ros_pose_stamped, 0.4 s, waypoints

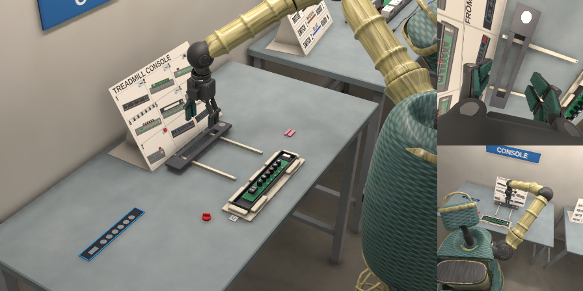R 772 -244 117, 0 0 -100, -98 21 0, 76. Base. Camera 136 1309 1171, 29 -77 -57, -94 -35 0
pose: {position: {x: 0.7719, y: -0.2437, z: 0.1173}, orientation: {x: 0.630, y: -0.777, z: -0.001, w: 0.002}}
gripper: {position: 0.0763}
base: {forward: 0.0000, left: 0.0000, turn_left: 0.000}

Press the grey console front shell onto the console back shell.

pose: {position: {x: 0.7731, y: -0.2382, z: 0.0961}, orientation: {x: 0.626, y: -0.780, z: -0.001, w: 0.002}}
